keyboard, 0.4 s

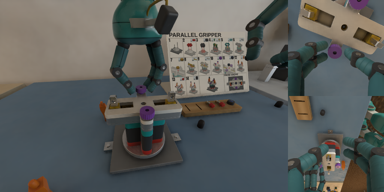R 209 27 183, -31 95 -5, 24 2 -97, 24, tips 0 -21 145, 12 20 147, -12 20 147. L -9 100 217, 1 100 0, -88 1 -47, 28, tips 0 23 145, 12 -22 147, -12 -22 146. Base. Head -9 30. Camera 250, 0 51 86, 100 0 0

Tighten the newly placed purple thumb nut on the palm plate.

L> s1 q16 z2
